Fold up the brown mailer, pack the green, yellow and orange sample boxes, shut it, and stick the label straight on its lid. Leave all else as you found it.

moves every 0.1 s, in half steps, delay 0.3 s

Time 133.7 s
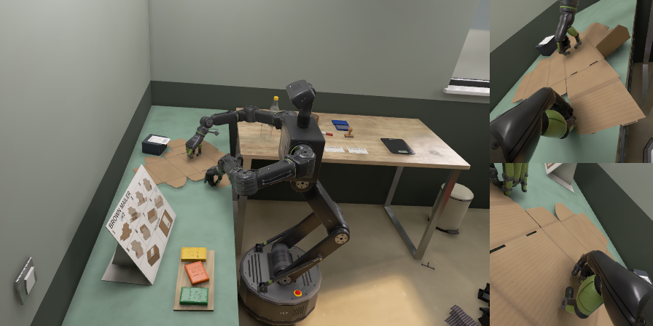C530 R451778740501600500436501423013t517527606i517566608m506543574r490540566l479539560e532725796 L491778679511599512573501432000t516452620i519436628m504453624r487450621l472413610e521712586

hold
hold
R504464500t499494501i499506500 L494482494
R504428504 L490454498498500500500e496462502
R504410510t499495500 L493420512i500503499
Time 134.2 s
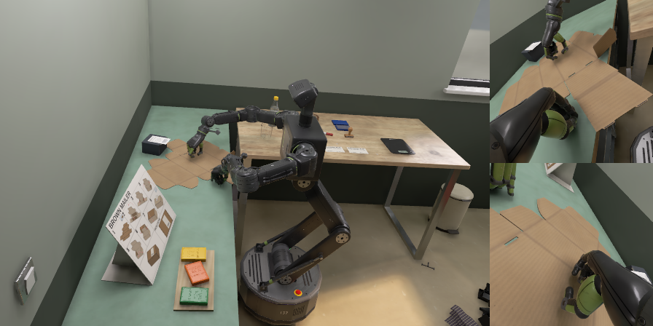C530 R451778742500600500436500423013t517527606i517566608m506543574r490540566l479539560e531725795 L495778682513598512569500428000t515453621i521444626m504454623r488451621l472413610e521712586

R505410518 L501404528
R511414527e507464512 L504404548
R517428529e511468515 L507420558t497503501
R513458521 L508452540
L505484512
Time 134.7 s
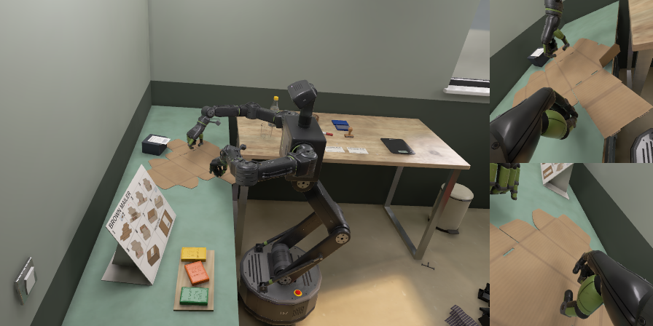C530 R451759744500600500436500423021t516521606i517572608m506543574r490540566l479539560e532717798 L493761686513599511569499428000t515453621i521444626m504453624r487450621l472413610e519699590

hold
L500498494l501497499
hold
hold
R502498498
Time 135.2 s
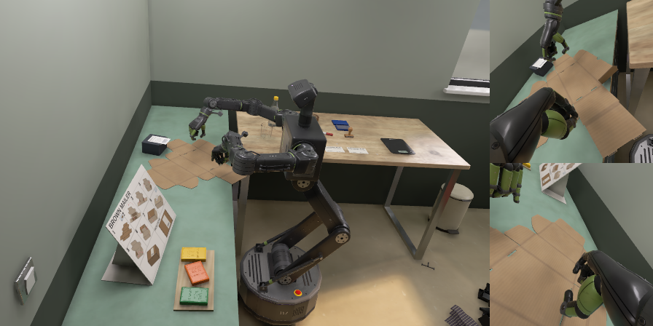C530 R453752748500600500436500423021t516521606i517572608m506543574r490540566l479539560e533715800 L493753693513599511569499428000t515453621i521444626m504453624r487450621l472413610e517696594

R500498494 L504498498
hold
R500498496
hold
hold
